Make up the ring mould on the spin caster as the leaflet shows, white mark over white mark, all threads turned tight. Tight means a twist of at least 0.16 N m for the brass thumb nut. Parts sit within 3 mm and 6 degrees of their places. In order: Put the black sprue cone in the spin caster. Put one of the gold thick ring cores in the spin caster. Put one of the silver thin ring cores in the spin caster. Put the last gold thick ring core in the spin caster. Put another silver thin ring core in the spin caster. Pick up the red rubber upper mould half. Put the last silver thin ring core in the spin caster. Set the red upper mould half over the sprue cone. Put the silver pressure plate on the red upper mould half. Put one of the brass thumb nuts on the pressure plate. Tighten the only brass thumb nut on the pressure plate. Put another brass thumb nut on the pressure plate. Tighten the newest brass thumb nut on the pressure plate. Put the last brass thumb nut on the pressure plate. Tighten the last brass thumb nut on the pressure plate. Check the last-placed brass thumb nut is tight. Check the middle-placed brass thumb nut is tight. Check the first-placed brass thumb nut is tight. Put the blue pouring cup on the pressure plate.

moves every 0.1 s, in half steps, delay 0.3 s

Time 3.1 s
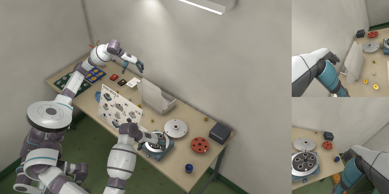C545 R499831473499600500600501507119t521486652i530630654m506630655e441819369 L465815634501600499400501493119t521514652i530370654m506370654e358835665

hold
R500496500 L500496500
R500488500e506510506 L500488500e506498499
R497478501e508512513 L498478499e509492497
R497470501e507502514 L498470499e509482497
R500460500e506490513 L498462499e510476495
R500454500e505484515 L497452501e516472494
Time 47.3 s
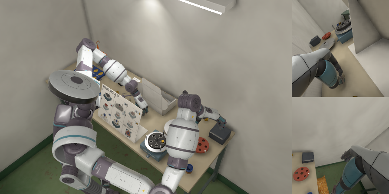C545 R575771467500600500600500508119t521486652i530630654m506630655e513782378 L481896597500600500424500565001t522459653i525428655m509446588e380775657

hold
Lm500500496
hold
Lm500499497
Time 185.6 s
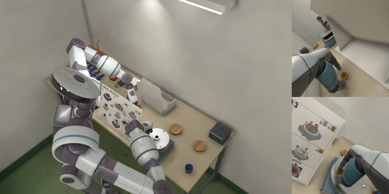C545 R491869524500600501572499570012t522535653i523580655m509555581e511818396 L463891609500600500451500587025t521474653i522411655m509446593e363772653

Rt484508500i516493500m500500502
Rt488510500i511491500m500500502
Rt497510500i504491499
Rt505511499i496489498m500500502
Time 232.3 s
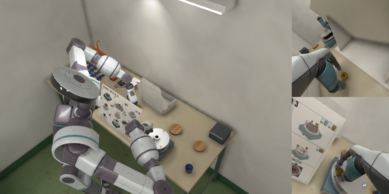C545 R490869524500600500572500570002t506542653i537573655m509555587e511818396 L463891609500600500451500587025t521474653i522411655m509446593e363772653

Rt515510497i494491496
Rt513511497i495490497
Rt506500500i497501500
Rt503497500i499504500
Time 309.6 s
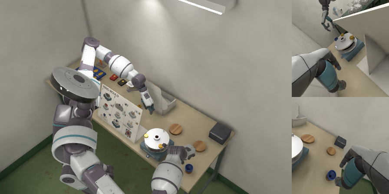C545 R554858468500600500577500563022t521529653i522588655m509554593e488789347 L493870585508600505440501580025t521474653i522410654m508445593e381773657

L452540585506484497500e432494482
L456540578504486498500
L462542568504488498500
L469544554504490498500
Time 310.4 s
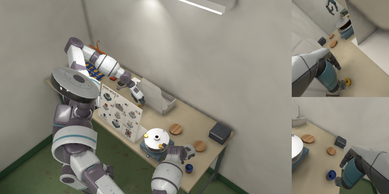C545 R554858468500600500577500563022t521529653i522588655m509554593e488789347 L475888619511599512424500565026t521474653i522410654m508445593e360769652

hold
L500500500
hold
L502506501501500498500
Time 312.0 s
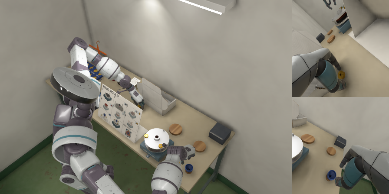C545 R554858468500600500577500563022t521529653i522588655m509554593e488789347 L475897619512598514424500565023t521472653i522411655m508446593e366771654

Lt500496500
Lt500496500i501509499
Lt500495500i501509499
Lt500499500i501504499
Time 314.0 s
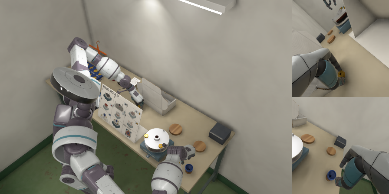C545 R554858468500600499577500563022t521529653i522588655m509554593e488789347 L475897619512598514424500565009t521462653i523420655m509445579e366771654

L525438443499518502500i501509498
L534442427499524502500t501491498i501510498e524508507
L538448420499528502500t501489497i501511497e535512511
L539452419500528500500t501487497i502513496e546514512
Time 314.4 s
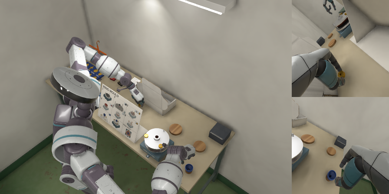C545 R553857468500600499577500563022t521529653i522588655m509554593e488789347 L478886613513598513430500571011t521463653i523420655m509445579e364769654

L538454416499528502500t501486497i502515496
L538454416497528501500t502484496i503516496
L539460414497530501500
L540464413499530502500
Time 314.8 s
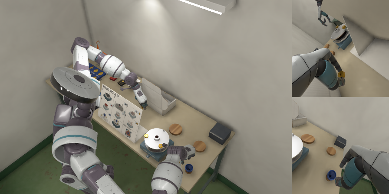C545 R554857468500600499577500563022t521529653i522588655m509554593e488789347 L486875595515598510446499584010t521463653i523420655m509445579e374772656

L541468411499530502500i502516495
L541476408497532501500
L543482407497532501500t502487497i501514496
L547486409499530502500t501489497i501512497
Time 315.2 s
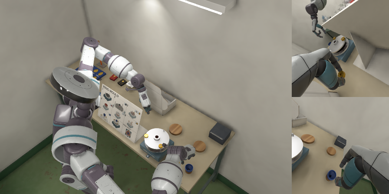C545 R554858468500600499577500563022t521529653i522588655m509554593e488789347 L495866576516599506466499594010t521463653i524420655m509445579e393774658

L552486412500530500500t501493498i501507498e625506486
L557484415498528499500t501492498i501508498e626500477
L560484422498524499500t501492498i501507498e620500471
L557486427500520500500i501508498e610502468
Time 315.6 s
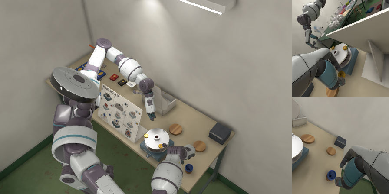C545 R554858468500600499577500563022t521529653i522588655m509554593e488789347 L506863553516599502492500600011t522463653i523420655m509445579e419777657

L551492435500518500500t501490498i501510498e598504466
L545492445499514497500t501492498i501509498
L531504462499510497500t501490498i501510498
L515516481t501489497i502512497
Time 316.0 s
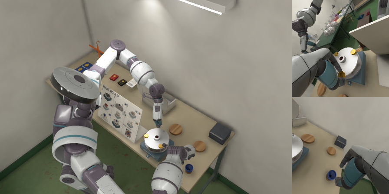C545 R554858468500600499577500563022t521529653i522588655m509554593e488789347 L517860540516599499505500600011t522463653i523420655m509445579e443777650

L505516496498502499500t501488497i502513496
L499510502t501486496i502515495
Lt501485496i502516495
hold
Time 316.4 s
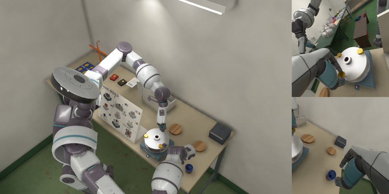C545 R554858468500600499577500563022t521529653i522588655m509554593e488789347 L521863534517599498510500599010t522463653i523420655m509445578e451778646

hold
L504500498
L507502495503500499500
hold
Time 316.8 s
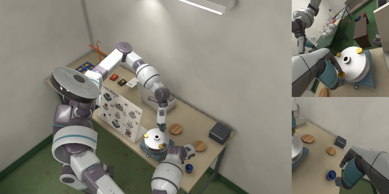C545 R554858468500600499577500563022t521529653i522588655m509554593e488789347 L521863534517599498510500599010t522463653i523421655m509445578e451779646

hold
Lt502487497i502513497
Lt501491498i501508498
Lt501493498i501507498
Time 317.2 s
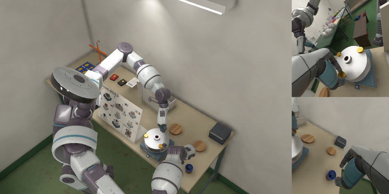C545 R554858468500600499577500563022t521529653i522588655m509554593e488789347 L522863534517598499510499599010t522463653i523421655m509445578e452779646

L497500501
L497500501497500501500
L497502501
L500502500
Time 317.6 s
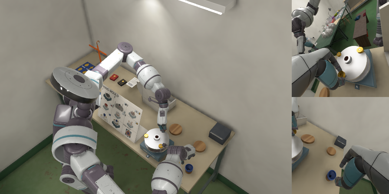C545 R554858468500600499577500563022t521529653i522588655m509554593e488789347 L522863534517598499510499599011t522463653i523420655m509445578e452779646

L500502500
hold
L500502500
L500502500
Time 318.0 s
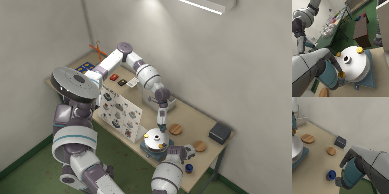C545 R554858468500600499577500563022t521529653i522588655m509554593e488789347 L521864534517599498510500599011t522463653i523420655m509445578e452779646

L500504500
hold
L500504500
L500506500
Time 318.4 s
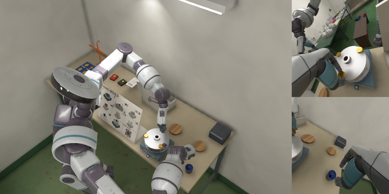C545 R554858468500600499577500563022t521529653i522588655m509554593e488789347 L521864534517599498510500599011t522463653i523420655m509445578e452779646

L500506500
L500504500
L500506500
L500506500
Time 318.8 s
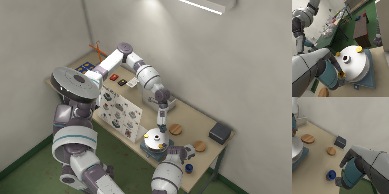C545 R554858468500600499577500563022t521529653i522588655m509554593e488789347 L522865534517599498510500599011t522463653i523420655m509445578e452780646

L500506500
L500504500
L500504500
Lt501492498i501508498
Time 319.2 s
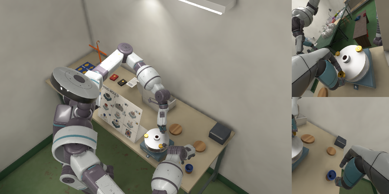C545 R554858468500600499577500563022t521529653i522588655m509554593e488789347 L522866534517599498510501599011t522463653i523420655m509445578e452780646

hold
Li501507499
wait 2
L498502499t501494499i501506499
Lt500498500i500502500
Lt500501500i500499500
hold
Li500499500
Lt501501500i500499500
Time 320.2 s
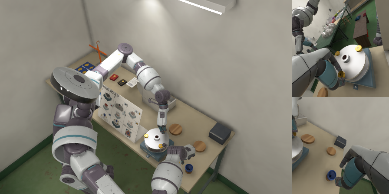C545 R554858468500600499577500563022t521529653i522588655m509554593e488789347 L521867534517599498510501599012t521465653i523419656m509445578e452781646

Lt501503500i500497500
Lt500507500i499493500m500501504
Li499494499m500500507
Lt500503500m500500507
Li500500499m500500508
hold
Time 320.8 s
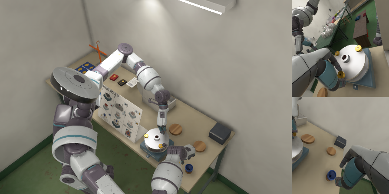C545 R554858468500600499577500563022t521529653i522588655m509554593e488789347 L521867534517599498510501599020t522470653i522413655m509445581e452781646

Lm500501504
L502500501502500505500m500500503
L503500499502500513500e522492489
L504500498502500517500
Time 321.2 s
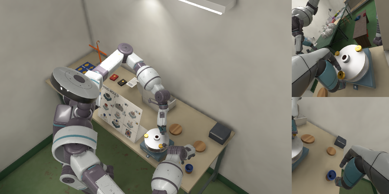C545 R554858468500600499577500563022t521529653i522588655m509554593e488789347 L521867534517599498510501599022t522472653i522412654m509446590e452781646

L503502499503500520500m500500501
L504502500502500517500
L502500501502500513500
L500500500
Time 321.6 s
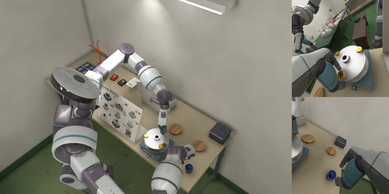C545 R554858468500600499577500563022t521529653i522588655m509554593e488789347 L522867534508600499510500599022t522472653i522412654m509446592e457780643

hold
hold
Lt500498500
Lt500495500i500503500
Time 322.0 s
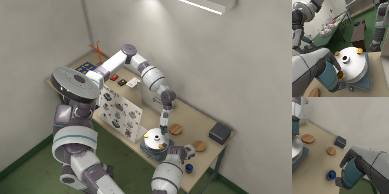C545 R554857468500600499577500563022t521529653i522588655m509554593e488789347 L522867534500600500510500599022t522472653i522412654m509446593e459780642

hold
Lt499496500
Lt499496500i500503500
hold
Lt500496500i500503500
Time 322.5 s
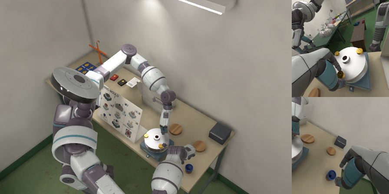C545 R554858468500600499577500563022t521529653i522588655m509554593e488789347 L522867534500600500510500599015t521466653i523415654m509446593e459780642

Lt500501500i500503501
Li500503501
Li500505500
Lt501498499i501503499
Lt501493499i501506498m500500498
Lt501490498i501509497m500501496
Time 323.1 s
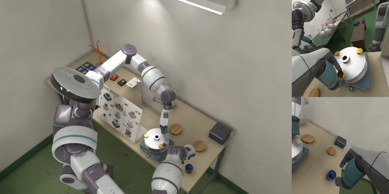C545 R554858468500600499577500563022t521529653i522588655m509554593e488789347 L522867534500600500510500599013t521466653i523420655m509446593e459780642

Lt501489498i501511497
Lm500500496
Lm500500496
Lm500500496
Lm500500496
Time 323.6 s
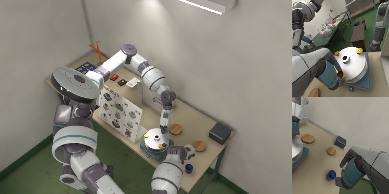C545 R554858468500600499577500563022t521529653i522588655m509554593e488789347 L522867534500600500510500599010t521464653i523420655m509446588e459780642

hold
Lm500500496
hold
hold
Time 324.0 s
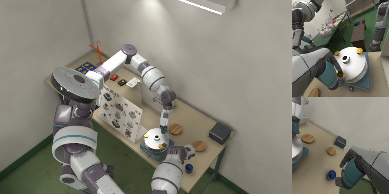C545 R554858468500600499577500563022t521529653i522588655m509554593e488789347 L522867534500600500510500599010t521463653i523420655m509446583e459780642

Lm500499498
hold
hold
hold
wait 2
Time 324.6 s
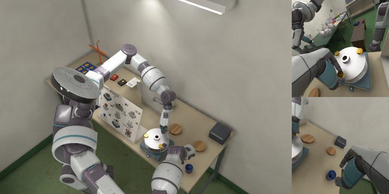C545 R554858468500600499577500563022t521529653i522588655m509554593e488789347 L522867534500600500510500599010t521464653i523420655m509445579e459780642

hold
Lt501495499i501505499m500500502
Lt500504500i500496500m500500503
Lt500505500i500495500m500500503
Lm500500503
Lm500500503
hold
Lt500499500i500502500m500500502
Lt501494499i501506499
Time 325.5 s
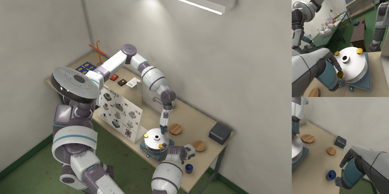C545 R554858468500600499577500563022t521529653i522588655m509554593e488789347 L522867534500600500510500599017t521468653i523415655m509445583e459780642

Lt501488498i501512498m500500502
Lt501485497i501514497
Lt498487497i502513497
Lt497487497i503513497
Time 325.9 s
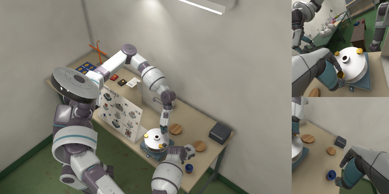C545 R554858468500600499577500563022t521529653i522588655m509554593e488789347 L522867534500600500510500599011t522464653i523420654m509446586e459780642

Lt496487498i504513497
Lt496486498i505514497m500500501
Lt496485497i505514496
Lt497483497i505515496
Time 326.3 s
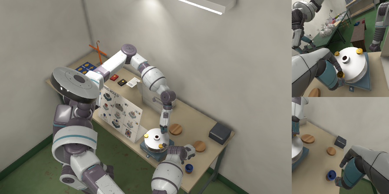C545 R554857468500600499577500563022t521529653i522588655m509554593e488789347 L521867534500600500510500599010t518463653i525421655m509445587e459780642

Lt498483497i504515496
Lt500482498i502515496
Lt502483498i500515496
Lt497497500i503502500
